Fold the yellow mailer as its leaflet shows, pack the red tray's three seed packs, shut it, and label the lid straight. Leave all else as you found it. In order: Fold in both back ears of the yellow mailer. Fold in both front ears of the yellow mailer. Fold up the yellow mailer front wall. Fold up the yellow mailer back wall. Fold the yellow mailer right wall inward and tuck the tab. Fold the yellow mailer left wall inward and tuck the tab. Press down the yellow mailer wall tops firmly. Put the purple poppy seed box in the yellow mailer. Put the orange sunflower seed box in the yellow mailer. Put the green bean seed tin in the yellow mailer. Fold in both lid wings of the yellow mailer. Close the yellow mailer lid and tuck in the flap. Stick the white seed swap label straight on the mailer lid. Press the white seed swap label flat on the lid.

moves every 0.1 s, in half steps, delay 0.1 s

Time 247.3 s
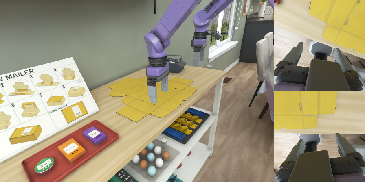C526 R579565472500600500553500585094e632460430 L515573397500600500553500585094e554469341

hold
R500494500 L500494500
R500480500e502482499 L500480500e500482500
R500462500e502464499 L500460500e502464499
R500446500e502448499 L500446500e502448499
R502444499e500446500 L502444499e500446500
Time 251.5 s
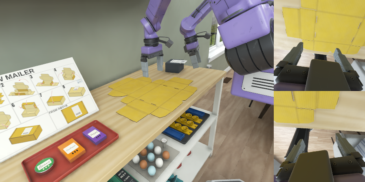C526 R577570473526596487543500590094e627465469 L512562436500600500572500570094e538458372

R404504519510502519500e508620601
R412496548515516524500e518620588
R426494575517528525500e527614573
R444492593518536523500e531604558
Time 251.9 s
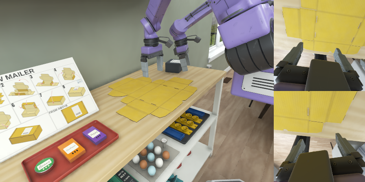C526 R559571476517598493542499591094e628489489 L512562436500600500572500570094e538458372

R463494601518540521500e530592546
R478496596516540517500e532576534
R490498583514534512500e527556523
R499500559509524507500e519536514
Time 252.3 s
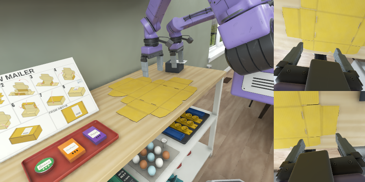C526 R553570490507600500559496581094e632500495 L512562436500600500572500570094e538458372

R501500532506514504500e512520508
R501500513
hold
hold
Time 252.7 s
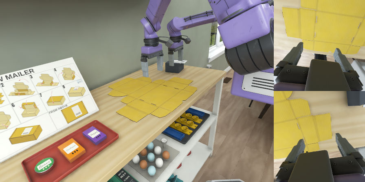C526 R553570498504600503568495573094e635505497 L512562436500600500572500570094e537458373

hold
hold
R485512511 L459522500498498501500
R473526523500498500477 L419544500499498503477
R460540534 L382562498497496503500
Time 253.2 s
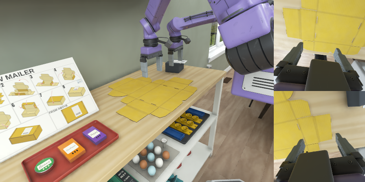C526 R552571499503600504568495573094e634505497 L510563436500600499572501570094e537458373

R456546539500500500465 L371568498497496503460
R456546539e454536489 L371568498497496503477
R459544537501500502478e456540488 L376566499497496503476
R463550535 L380568499498496505500
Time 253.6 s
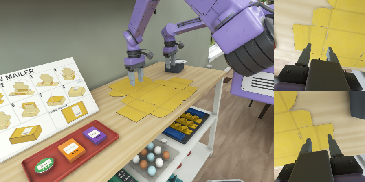C526 R545579505504600503568495573035e627509495 L489575436499600498570503571034e526468379

R464560533503500501482 L388572498498496505482
R470570526502500499500 L412584498500496504500
R479572518 L440590497
R491554508 L471568499
